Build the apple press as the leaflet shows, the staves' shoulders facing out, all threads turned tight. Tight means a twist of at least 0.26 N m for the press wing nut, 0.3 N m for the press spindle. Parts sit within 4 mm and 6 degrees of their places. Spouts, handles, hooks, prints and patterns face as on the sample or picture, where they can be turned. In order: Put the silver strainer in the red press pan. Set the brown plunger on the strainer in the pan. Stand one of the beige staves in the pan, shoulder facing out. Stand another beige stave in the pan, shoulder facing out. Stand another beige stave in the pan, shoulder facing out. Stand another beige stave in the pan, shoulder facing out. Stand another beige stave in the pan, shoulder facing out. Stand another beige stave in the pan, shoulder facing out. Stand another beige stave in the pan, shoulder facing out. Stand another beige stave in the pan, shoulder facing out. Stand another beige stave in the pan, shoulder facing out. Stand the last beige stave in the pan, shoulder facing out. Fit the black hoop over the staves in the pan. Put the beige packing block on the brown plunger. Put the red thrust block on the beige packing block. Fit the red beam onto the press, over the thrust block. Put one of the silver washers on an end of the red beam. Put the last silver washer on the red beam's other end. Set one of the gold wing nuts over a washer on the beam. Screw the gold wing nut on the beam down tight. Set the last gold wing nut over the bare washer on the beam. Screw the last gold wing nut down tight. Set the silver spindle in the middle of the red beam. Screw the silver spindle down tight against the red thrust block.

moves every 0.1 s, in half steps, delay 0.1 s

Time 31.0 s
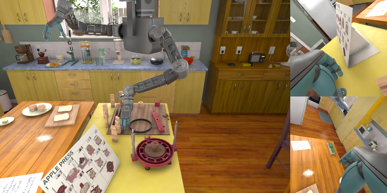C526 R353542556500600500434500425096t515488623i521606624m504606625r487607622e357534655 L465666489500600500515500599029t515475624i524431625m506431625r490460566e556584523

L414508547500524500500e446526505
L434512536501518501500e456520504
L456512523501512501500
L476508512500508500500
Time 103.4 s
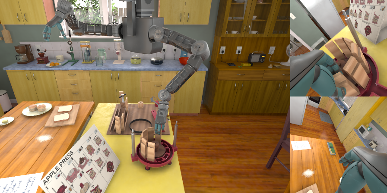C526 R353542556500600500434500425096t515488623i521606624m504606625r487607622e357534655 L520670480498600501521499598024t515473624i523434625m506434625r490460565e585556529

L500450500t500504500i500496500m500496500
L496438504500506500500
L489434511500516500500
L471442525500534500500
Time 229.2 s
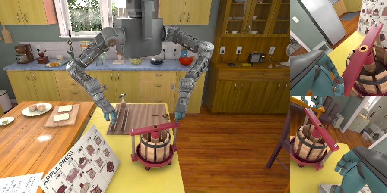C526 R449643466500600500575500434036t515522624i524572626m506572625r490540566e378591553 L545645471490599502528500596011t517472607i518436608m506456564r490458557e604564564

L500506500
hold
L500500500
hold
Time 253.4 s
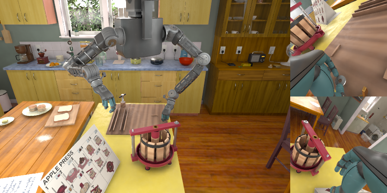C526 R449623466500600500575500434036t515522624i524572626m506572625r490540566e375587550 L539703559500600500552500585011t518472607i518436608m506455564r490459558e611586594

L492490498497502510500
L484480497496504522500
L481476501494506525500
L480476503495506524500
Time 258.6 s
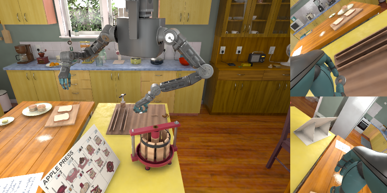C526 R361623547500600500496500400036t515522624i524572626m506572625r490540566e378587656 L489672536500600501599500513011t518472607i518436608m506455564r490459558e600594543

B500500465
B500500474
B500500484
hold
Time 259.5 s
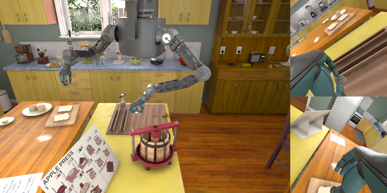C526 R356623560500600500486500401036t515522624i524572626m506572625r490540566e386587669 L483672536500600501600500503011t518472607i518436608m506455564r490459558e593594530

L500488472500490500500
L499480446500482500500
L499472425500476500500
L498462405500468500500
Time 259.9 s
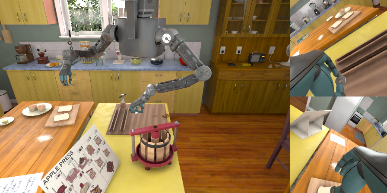C526 R356623561500600500486500401036t515522624i524572626m506572625r490540566e386587669 L483670530500600501599500510011t518472607i518436608m506455564r490459558e593593530

L499456393500464500500t499498499r500499500
L498454386499462498500t499499499i500503498m500500501r500499501
L498454386499462498500m500500502r500500502
L498456389498464501500m500501503
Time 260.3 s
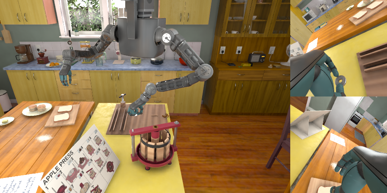C526 R356623561500600500486500401036t515522624i524572626m506572625r490540566e386587669 L483661508500600501594500535011t517472607i518436608m506455565r490458558e593591526

L499456391498464501500
L500456388499462498500
L498456386499462498500
L498456386500462500500
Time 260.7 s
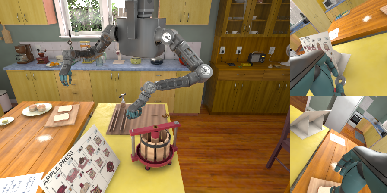C526 R356623561500600500486500401036t515522624i524572626m506572625r490540566e386587669 L483652484500600501580500560010t517472607i518436608m506456567r490458559e590591522

L500460388500462500500
L497470398499466498500
L497482413497470500500
L500494438497478500500
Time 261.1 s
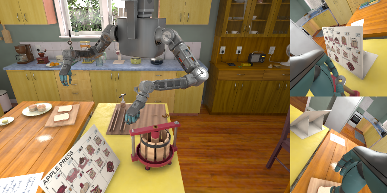C526 R356623560500600500486500401036t515522624i524572626m506572625r490540566e386587669 L482644460500600501561499579010t517472607i518436608m506456567r490458559e581594516

L501502460499488498500
L500504482500494500500
hold
hold
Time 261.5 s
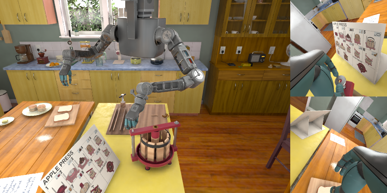C526 R356623560500600500486500401036t515522624i524572626m506572625r490540566e386587669 L482643450500600501552499586010t517472607i518436608m506456567r490458559e576596514

hold
L502500499501500504500e507492496
L504502499505500509500
L507504496510500515500
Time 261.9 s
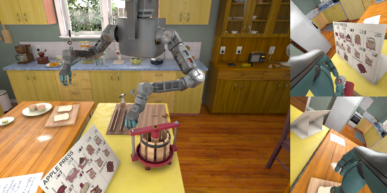C526 R356623561500600500486500401036t515522624i524572626m506572625r490540566e386587669 L482643450498600501551500586010t517472607i518436608m506456567r490458559e577595514

L507506496513500518500
L507508496510500518500
L506510498509500516500
L503510500506500510500
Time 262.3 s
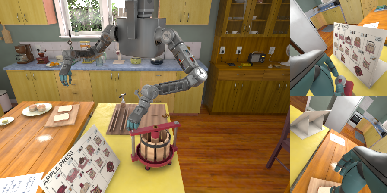C526 R356623560500600500486500401036t515522624i524572626m506572625r490540566e386587669 L483645450485599509552500586010t517472607i518436608m506456567r490458559e580594515

L502508499
hold
hold
hold
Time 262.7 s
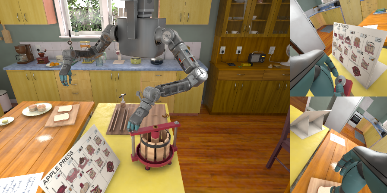C526 R356623561500600500486500401036t515522624i524572626m506572625r490540566e386587669 L484646450482598511552500586010t517472607i518436608m506456567r490458559e581594516

L502500499
L502502499
L502504499
L501508502503500500500
L501512502
L500514500500500500500
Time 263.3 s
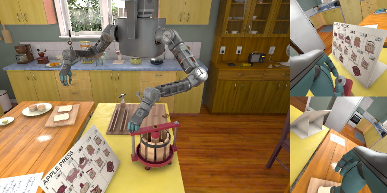C526 R356623561500600500486500401036t515522624i524572626m506572625r490540566e386587669 L484647450482598512552499586010t517472607i518436608m506456567r490458559e581594516

L500514500
L500514500
hold
hold
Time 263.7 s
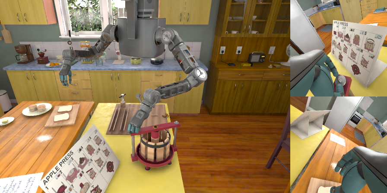C526 R356623561500600500486500401036t515522624i524572626m506572625r490540566e386587669 L484650450482598512552499586010t517472607i518436607m506456567r490458559e580595516

hold
Li500502500
Lt500500501i500501500
Lt500502500i500498500
Lt500505501i500495499
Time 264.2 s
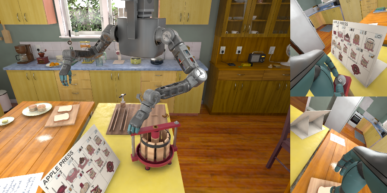C526 R356623561500600500486500401036t515522624i524572626m506572625r490540566e386587669 L484650450482598512552499586010t517472607i518436608m506456567r490458559e580595516

Lt499507501i499492500m500500502r500500502
Lt499505500m500500504r500501504
Lm500500505r500501505
Lt500500499m500500504
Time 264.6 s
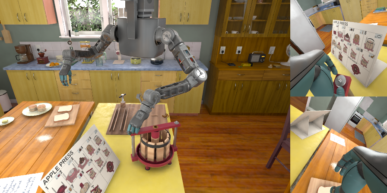C526 R356623561500600500486500401036t515522624i524572626m506572625r490540566e386587669 L484650450482598512552499586021t516478608i517429607m506457569r490459561e580595516

L500496500r500500502
L500490500r500500501
L500478500m500500501r500500501
L500466500
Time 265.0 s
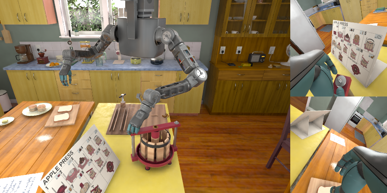C526 R356623561500600500486500401036t515522624i524572626m506572625r490540566e386587669 L484650450482598512552499586021t516479607i517428607m506457573r490459565e581595516

L500464500
L500472500
L500486500
L500494500
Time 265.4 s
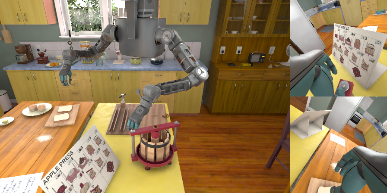C526 R356623561500600500486500401036t515522624i524572626m506572625r490540566e386587669 L484643450482598512552499586021t516479607i517428607m506457574r490459566e582593515

hold
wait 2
Lt500501501i500498502m500500501
Lt501505508i500492511m499499512
Lt502517516i501479517m499485535
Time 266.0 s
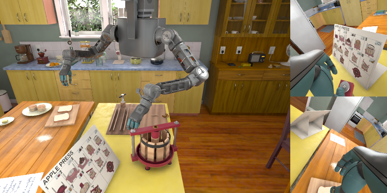C526 R356623561500600500486500401036t515522624i524572626m506572625r490540566e386587669 L484642450482598512552499586022t516479607i517428608m506457574r490459566e582592515

Lt500527515i505473513m499463546
Lt500525507i505478504m501443535
Lt498516500i503489499m501453514
Lt498507499i503496500m501473502
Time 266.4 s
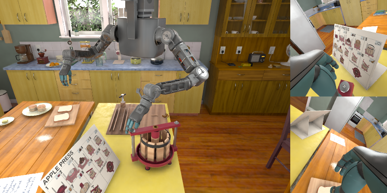C526 R356623561500600500486500401036t515522624i524572626m506572625r490540566e386587669 L484642450482598512552499586080t517505624i520398625m505421624r490459566e582592515

Lt498503499
hold
hold
L502492506500504500500
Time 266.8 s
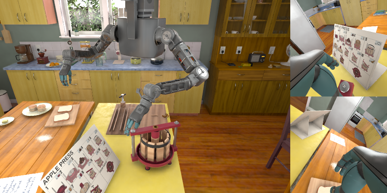C526 R356623561500600500486500401036t515522624i524572626m506572625r490540566e386587669 L484642450482598512552499586096t515512623i523395625m506394626r490459566e582592515

L506482513500508500500t500490502i500506501m500505500
L516472531499520498500t500485502i500512501m500512500
L525470555499532498500
L536484577497546497500i501506498m500511499
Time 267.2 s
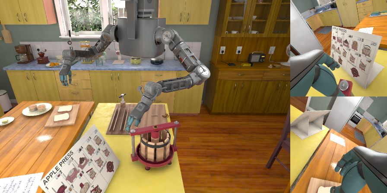C526 R356622561500600500486500401036t515522624i524572626m506572625r490540566e386587669 L485639454484598513558499582088t515504624i523403627m506400626r490459566e585589515

L542502593497556497500i501507499m500511500
L547524602497560497500t500498498i500510500m500512500
L546540605497562497500t500493499i500512500m500512500
L545550606496562498500t500490500i500512500m500512500
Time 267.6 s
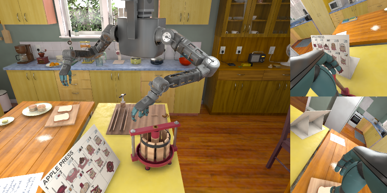C526 R356623560500600500486500401036t515522624i524572626m506572625r490540566e386587669 L494638472491599515584500554067t515496625i524414626m506415626r490459566e599576518

L545552606496562498500t500489500i500512500m500512500
L545552603496562498500t500489500i500505500m500505500
L543552600497560500500t500490500i500506500m500505500
L543550600497560500500t500501500i500502500m500501500
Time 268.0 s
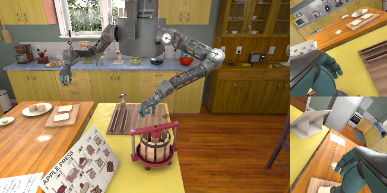C526 R356623561500600500486500401036t515522624i524572626m506572625r490540566e386587669 L504649495499599513599499511040t515483625i524428626m506429625r490459566e605566520

L544550599496560501500t500497499i500505499m500505499r500500499
L544550602496560501500t500495500i500501500m500502500r500501500
L544552604496562501500t500495500i500501500r500500501
L544552604497562503500t500500501r500500501
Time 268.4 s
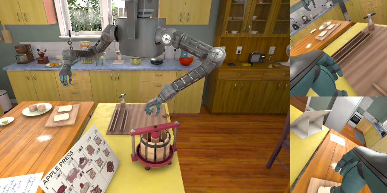C526 R356623560500600500486500401036t515522624i524572626m506572625r490540566e386587669 L514660517504600509594500467031t515478624i524432625m506432625r490460565e607565522

L545552603497562503500t500499500
L547552602497562503500
L544550602497560503500
L545548600497558503500
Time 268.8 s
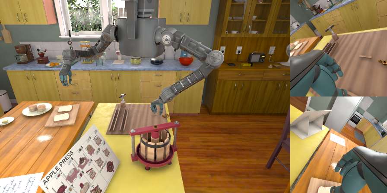C526 R356623561500600500486500401036t515522624i524572626m506572625r490540566e386587669 L523671539504600504570500428029t515476625i524432625m506432625r490460566e607570526

L546548598498558504500t500499500
L547552599498560504500
L546552598500558503500
L540552584500550503500
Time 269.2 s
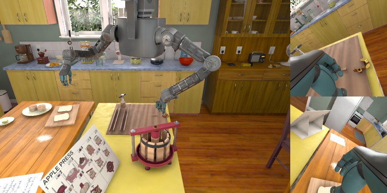C526 R356623560500600500486500401036t515522624i524572626m506572625r490540566e386587669 L533682560502600500532500405028t515475624i524432625m506432625r490460566e606578531

L530550564500538503500
L518540540501524502500
L508526519500512500500
L504512505
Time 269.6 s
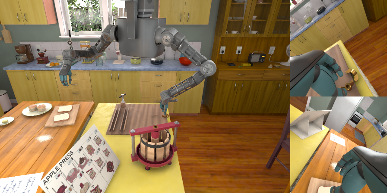C526 R356623561500600500486500401036t515522624i524572626m506572625r490540566e386587669 L540692575500600500504500400028t515475624i524432625m506432625r490460566e603586537

hold
hold
hold
L500508497
L500520497
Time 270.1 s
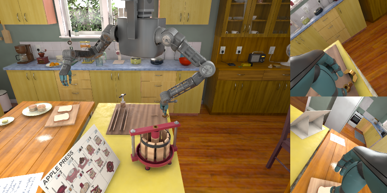C526 R356623561500600500486500401036t515522624i524572626m506572625r490540566e386587669 L540694576500600500502500400028t515475624i524432625m506432625r490460566e602587537

L499530498
L499534498
L499526498
L499516498
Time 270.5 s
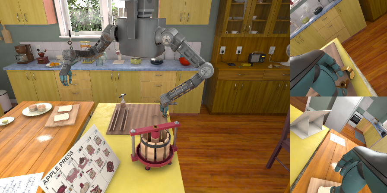C526 R356623561500600500486500401036t515522624i524572626m506572625r490540566e386587669 L540700575500600500502500400028t515475624i524432625m506432625r490460566e600590538

L500508500
hold
hold
Lt500495500i500505500m500505500
hold
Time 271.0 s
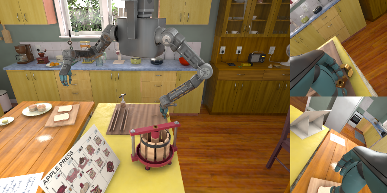C526 R356623561500600500486500401036t515522624i524572626m506572625r490540566e386587669 L540702575500600500502500400028t515475624i524432625m506432625r490460566e599591539

Lt500494500i500505500m500505500
Lt500494500i500505500m500505500
Lt500494500i500505500m500505500
Lt500493499i500505500m500505500
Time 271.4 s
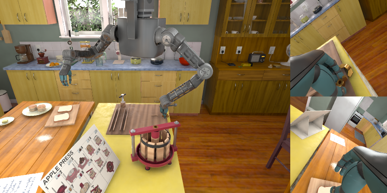C526 R356623560500600500486500401036t515522624i524572626m506572625r490540566e386587669 L540702575500600500502500400018t515471625i524438625m506438625r490460566e599591539

Lt500492499i500506500m500505500
Lt500494498i499502499m500502499
Lt501487496i499504498m500504497r500500498
Lt502481494i498506497m500506496r500500497
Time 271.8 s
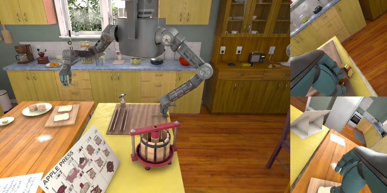C526 R356623560500600500486500401036t515522624i524572626m506572625r490540566e386587669 L540702575500600500502500400012t515469625i524442626m506442626r490460566e599591539

L500498500t502480493i498508497m500508496r500500497
L500494500i498509497r500500497
L499484490500496500500t501482494r500500497
L501468473500492500500t501485495i499509497m499507497r500500497
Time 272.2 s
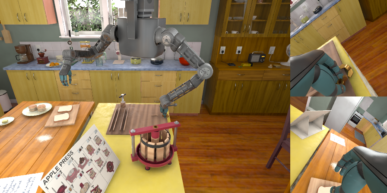C526 R356623561500600500486500401036t515522624i524572626m506572625r490540566e386587669 L540701575500600500502500400010t515467624i524441626m506442625r490460563e600591539

L503454451500486500500t501488497i499508498m500506498r500500497
L503444426500482500500r500499497
L503440411500478500500i498507497r500499497
L502436404500474500500t501487496m499506497
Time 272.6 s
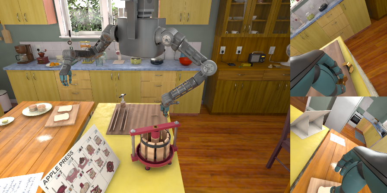C526 R356623561500600500486500401036t515522624i524572626m506572625r490540566e386587669 L540692565500600500511500401011t515467625i524441626m507442625r490459559e604583533

L503436401500474500500t501485495i498507497r500499498
L504436400500474500500t502483494i499508497m499507496
L506438401500474500500t502482494i499509497m500508497r500498499
L506438401500474500500
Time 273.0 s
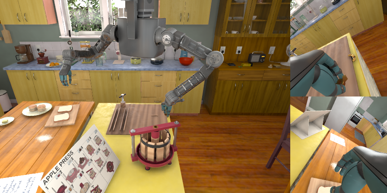C526 R356623561500600500486500401036t515522624i524572626m506572625r490540566e386587669 L541678544501600500530500405010t515467625i524441625m506442625r490458556e608567525

L506436401500474500500i498510497
L506434398500474500500
L504434397500474500500
L504436400498474501500
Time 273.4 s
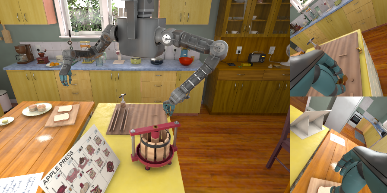C526 R356623561500600500486500401036t515522624i524572626m506572625r490540566e386587669 L543664522501600500548500412010t515467624i525441626m506442626r490456556e609553520

L506438401498474501500
L506438401500474500500
L506438401500474500500
L504440400500474500500t501488496i498507497m500506497
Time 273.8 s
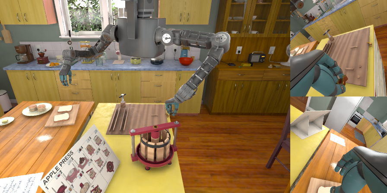C526 R356623561500600500486500401036t515522624i524572626m506572625r490540566e386587669 L544651501501600500564500423010t515467624i525441626m506442626r490456556e609542518

L504448400500474500500
L504464402500474500500
L504480418500478500500m499505497
L502494443500484500500
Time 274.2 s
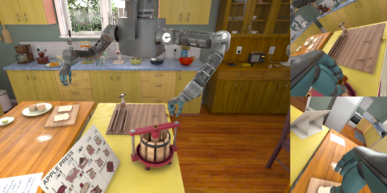C526 R356623561500600500486500401036t515522624i524572626m506572625r490540566e386587669 L545640479500600500578500437010t515468625i524442625m507442625r490456556e609543517

L500500469t502487496
L501502489499496498500m500505498
hold
hold
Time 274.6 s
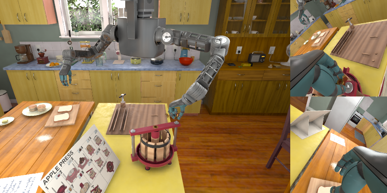C526 R356623561500600500486500401036t515522624i524572626m506572625r490540566e386587669 L545639471501600500582500443010t516467624i524441625m506442625r490456556e608548517

hold
L501508502501504502500
L504516502
L503518503501504502500
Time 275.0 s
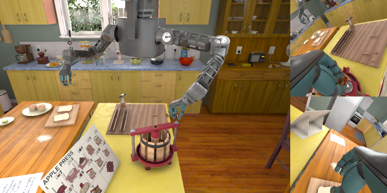C526 R356623560500600500486500401036t515522624i524572626m506572625r490540566e386587669 L545639471500600501582500443010t516467624i524441625m506442625r490456556e608548517

L503514503
L501508502
hold
hold
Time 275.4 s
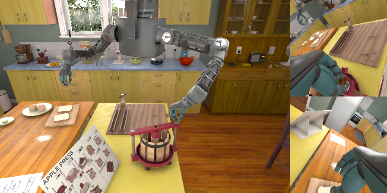C526 R356623561500600500486500401036t515522624i524572626m506572625r490540566e386587669 L546642472500600501581501441010t516467624i524441625m506442625r490456556e608551517

L500502500
L500502500501498502500
L502504499
L502508499
